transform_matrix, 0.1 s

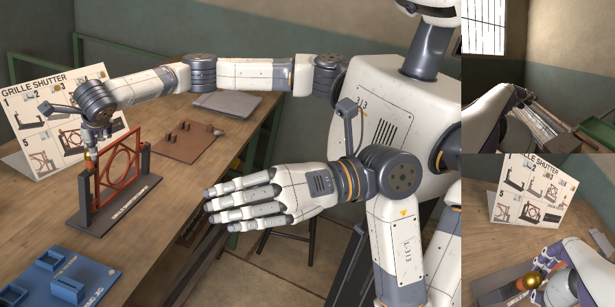R 636 -410 236, -1 0 -100, -19 -98 1, 17, tips 9 29 123, 23 63 125, 6 58 124, -10 42 57, -22 41 51. L 551 128 471, 57 -58 -58, -82 -38 -42, 96, tips 15 12 123, 21 -106 124, 4 -106 125, -13 -107 122, -28 -104 102. Camera 818 504 811, -48 -72 -51, -87 48 14
right matrix: 0.981 -0.195 -0.011 0.636 -0.195 -0.981 -0.004 -0.410 -0.010 0.006 -1.000 0.236; gripper: 0.017; thumb: 0.009 0.029 0.123; index: 0.023 0.063 0.125; middle: 0.006 0.058 0.124; ring: -0.010 0.042 0.057; little: -0.022 0.041 0.051
left matrix: -0.026 -0.822 0.569 0.551 -0.720 -0.380 -0.581 0.128 0.694 -0.425 -0.582 0.471; gripper: 0.096; thumb: 0.015 0.012 0.123; index: 0.021 -0.106 0.124; middle: 0.004 -0.106 0.125; ring: -0.013 -0.107 0.122; little: -0.028 -0.104 0.102

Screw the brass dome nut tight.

right matrix: 0.981 -0.196 -0.007 0.639 -0.196 -0.981 -0.002 -0.411 -0.006 0.003 -1.000 0.236; gripper: 0.020; thumb: 0.009 0.026 0.123; index: 0.024 0.065 0.125; middle: 0.007 0.061 0.124; ring: -0.010 0.041 0.057; little: -0.021 0.040 0.052
left matrix: -0.025 -0.822 0.568 0.552 -0.720 -0.379 -0.581 0.127 0.694 -0.424 -0.582 0.471
